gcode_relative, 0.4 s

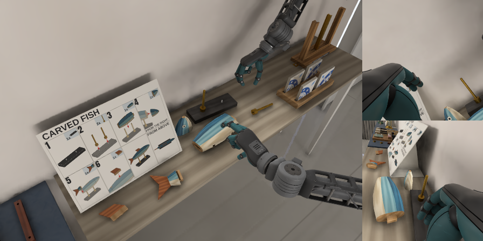R 372 -306 941, 3 35 -94, 100 -7 1, 38, tips 15 21 124, 24 73 125, 6 73 125, -10 40 66. L 522 11 981, 36 -61 -71, -34 62 -71, 96, tips 15 12 123, 23 -106 124, 6 -106 125, -10 -40 66. Base. Camera 760 551 1716, -8 -66 -75, -99 12 0

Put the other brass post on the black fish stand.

T1 G91 G1 X0.0 Y0.0 Z0.0 A0.0 B0.0 C0.0 S37.6
M100 (base) 0.0 0.0 -7.0
